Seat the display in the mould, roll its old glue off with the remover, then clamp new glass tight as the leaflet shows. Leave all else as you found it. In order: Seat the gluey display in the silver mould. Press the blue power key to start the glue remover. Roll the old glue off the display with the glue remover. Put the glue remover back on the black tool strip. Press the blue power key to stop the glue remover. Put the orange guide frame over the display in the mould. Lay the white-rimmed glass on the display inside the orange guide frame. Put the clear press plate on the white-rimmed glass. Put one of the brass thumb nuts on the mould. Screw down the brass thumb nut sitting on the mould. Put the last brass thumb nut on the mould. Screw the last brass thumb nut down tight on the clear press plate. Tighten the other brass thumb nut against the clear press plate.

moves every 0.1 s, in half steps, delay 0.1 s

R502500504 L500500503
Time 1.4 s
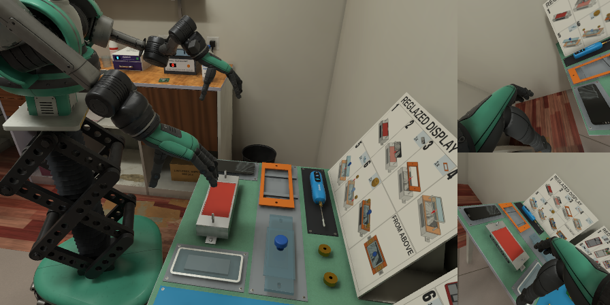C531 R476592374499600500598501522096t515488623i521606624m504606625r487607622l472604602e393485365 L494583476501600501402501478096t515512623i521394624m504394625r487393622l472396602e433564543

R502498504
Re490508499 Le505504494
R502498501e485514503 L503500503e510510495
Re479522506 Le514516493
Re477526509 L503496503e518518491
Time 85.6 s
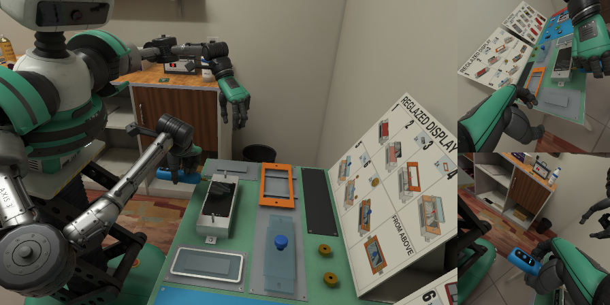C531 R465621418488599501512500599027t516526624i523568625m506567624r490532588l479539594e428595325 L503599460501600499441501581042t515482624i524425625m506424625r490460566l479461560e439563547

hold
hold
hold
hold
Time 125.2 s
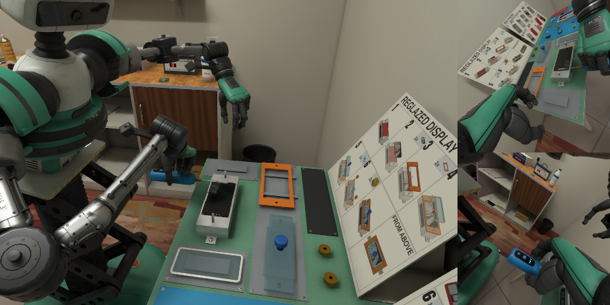C531 R461620416485599501512500599027t515527624i523568625m506568625r492534587l479539594e426595323 L503599460501600499441501581042t515482624i524425625m506424625r490460566l479461560e439563547

hold
hold
hold
R500502503
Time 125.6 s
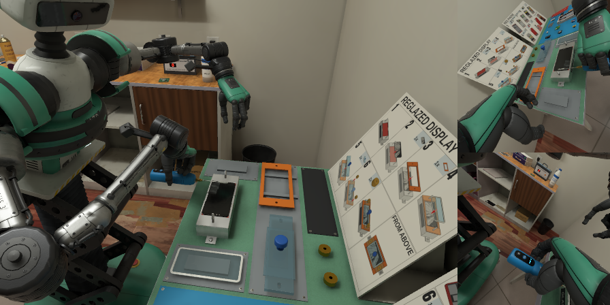C531 R461620416485599501512500599027t515527624i523568625m506568625r492534587l479539594e425595323 L503599460501600499441501581042t515482624i524425625m506424625r490460566l479461560e439563547

hold
R500500503
R500500503
hold
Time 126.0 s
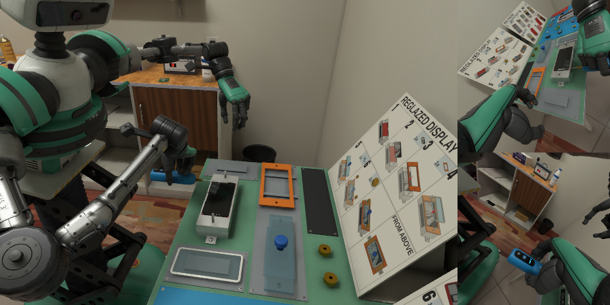C531 R461620416485599501512500599027t515527624i523568625m506568625r492534587l479539594e426595323 L503599460501600499441501581042t515482624i524425625m506424625r490460566l479461560e439563547

R500502503
hold
R500502503
hold
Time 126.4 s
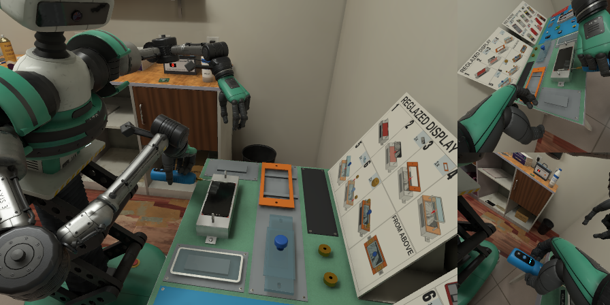C531 R461620417485599501512500599027t515527624i523568625m506568625r492534587l479539594e426595324 L503599460501600499441501581042t515482624i524425625m506424625r490460566l479461560e439563547

R500502503
hold
R499500504
hold
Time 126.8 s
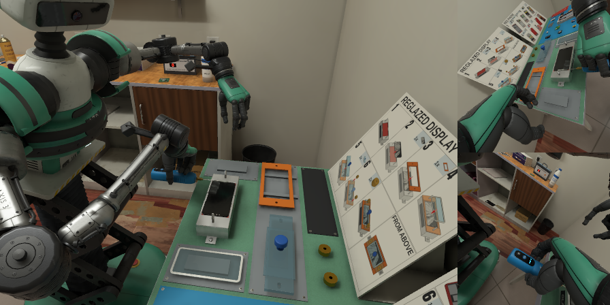C531 R461620417485599501512500599027t515527624i523568625m506568625r492534587l479539594e427595324 L503599460501600499441501581042t515482624i524425625m506424625r490460566l479461560e439563547

hold
R500502503
hold
R500502503
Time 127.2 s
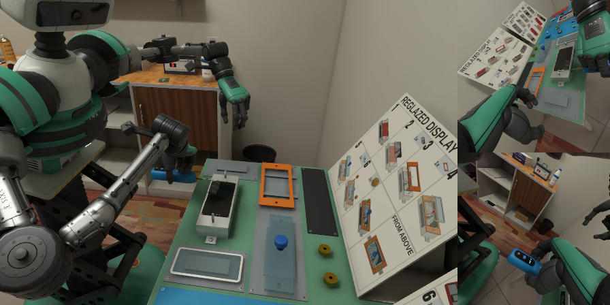C531 R461620418485599501512500599027t515527624i523568625m506568625r492534587l479539594e427595324 L503599460501600499441501581042t515482624i524425625m506424625r490460566l479461560e439563547

hold
hold
hold
hold
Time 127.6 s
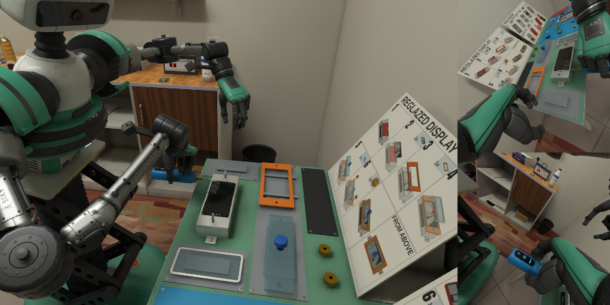C531 R462620418485599501512500599027t515527624i523568625m506568625r492534587l479539594e427595324 L503599460501600499441501581042t515482624i524425625m506424625r490460566l479461560e439563547

hold
hold
hold
hold
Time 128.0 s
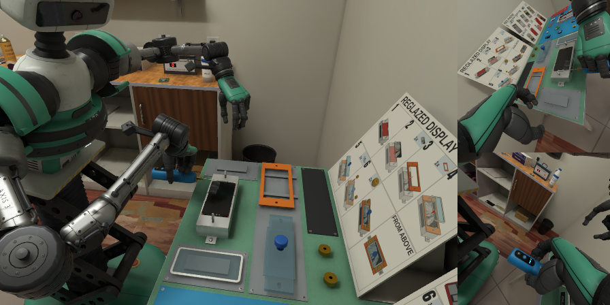C531 R462620418485599501512500599027t515527624i523568625m506568625r492534587l479539594e427595324 L503599460501600499441501581042t515482624i524425625m506424625r490460566l479461560e439563547

hold
hold
hold
hold
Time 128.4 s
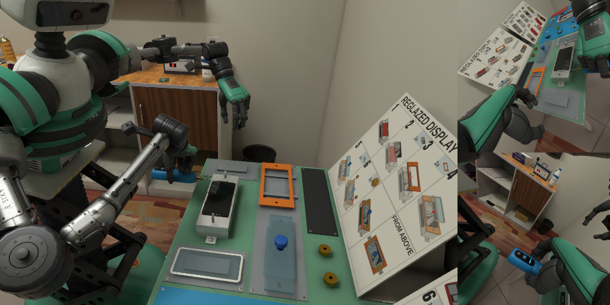C531 R462620418485599501512500599027t515527624i523568625m506568625r492534587l479539594e427595324 L503599460501600499441501581042t515482624i524425625m506424625r490460566l479461560e439563547

hold
hold
hold
R499488502
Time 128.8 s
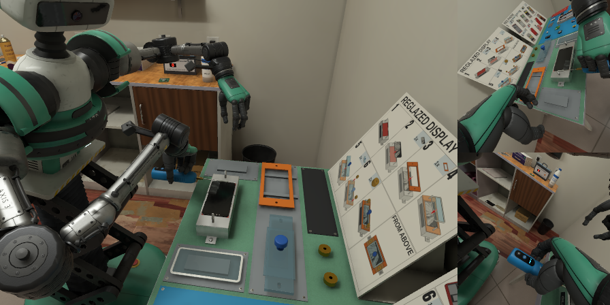C531 R462620418485599501512500599027t515527624i523568625m506568625r492534587l479539594e427595324 L503599460501600499441501581042t515482624i524425625m506424625r490460566l479461560e439563547

R497474500
R492466488
R483468470500500503500
R475480450500502500500r499496497
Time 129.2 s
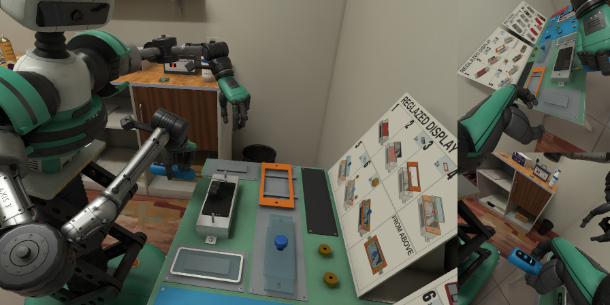C531 R461616417484599502512500599027t515527623i523568625m506569625r491537591l479539594e426593323 L503599461501600499441501581042t515482624i524425625m506424625r490460566l479461560e439563547

R469492437r499494494
R471504441r499494493
R476508454r498496493
R487514476500500500500r499498496
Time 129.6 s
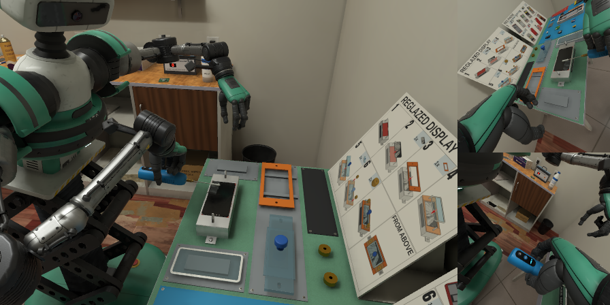C531 R455615405485599502513500599026t514527623i523568625m506569625r490532586l479539594e415590314 L503599460501600499441501581042t515482624i524425625m506424625r490460566l479461560e439563547

R495516490t504526491r500501501
R498516499
R500512500
R500510500
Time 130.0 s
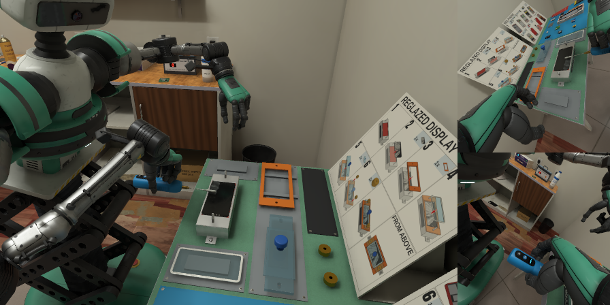C531 R454618403485599502513500599026t515527624i523568625m506568625r490532585l479539594e413590313 L503599461501600499441501581042t515482624i524425625m506424625r490460566l479461560e439563547

R500510500
R500512500
R500512500
Rr501505507
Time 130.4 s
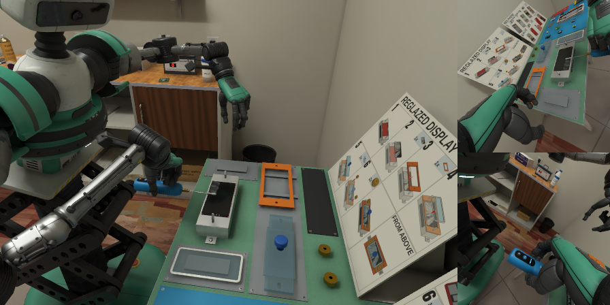C531 R454620403485599502513500599027t515527624i523568625m506568624r490532585l479539594e412590313 L503599460501600499441501581042t515482624i524425625m506424625r490460566l479461560e439563547

Rr501506509
hold
Rr499506509l502500500
hold
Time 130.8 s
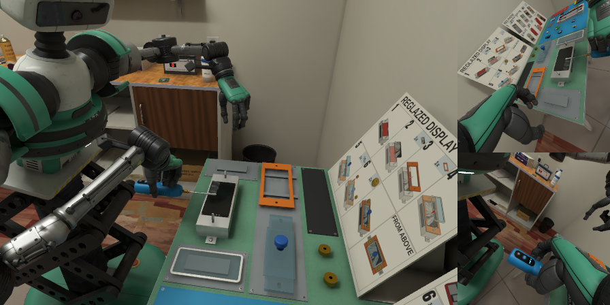C531 R454621403486599502513500599027t515527624i523568625m506568625r492533586l479539594e412590313 L503599460501600499441501581042t515482624i524425625m506424625r490460566l479461560e439563547

Rr498506509l501500500
hold
hold
hold
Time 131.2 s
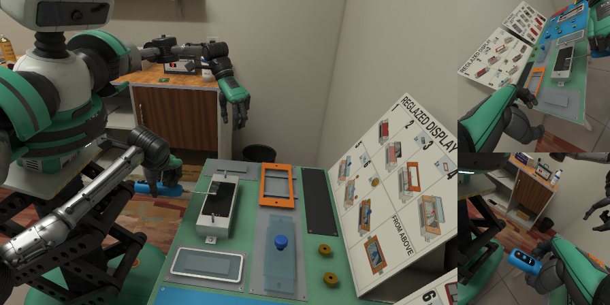C531 R454621403486599502513500599027t515527624i523569625m506569625r491533587l479539594e412590313 L503599460501600499441501581042t515482624i524425625m506424625r490460566l479461560e439563547

hold
hold
hold
hold
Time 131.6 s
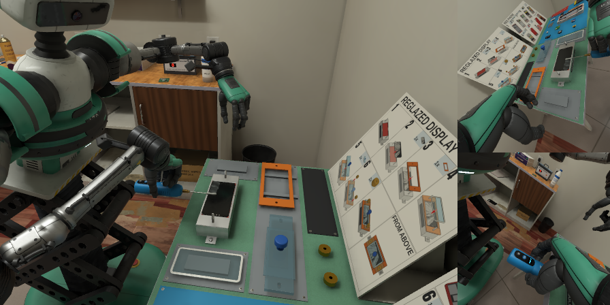C531 R454621403486599502513500599027t515527624i523569625m506569625r491533587l479539594e412590313 L503599460501600499441501581042t515482624i524425625m506424625r490460566l479461560e439563547

hold
hold
hold
hold
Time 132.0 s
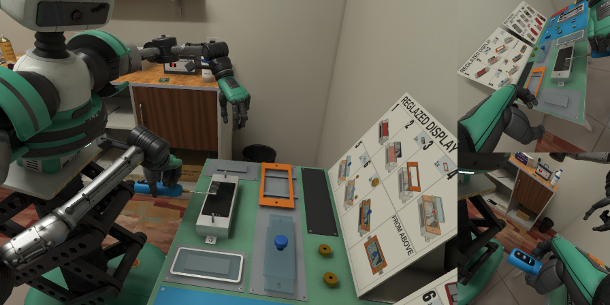C531 R454621403486599502513500599027t515527624i523569625m506569625r491533587l479539594e412590313 L503599460501600499441501581042t515482624i524425625m506424625r490460566l479461560e439563547

hold
hold
hold
hold
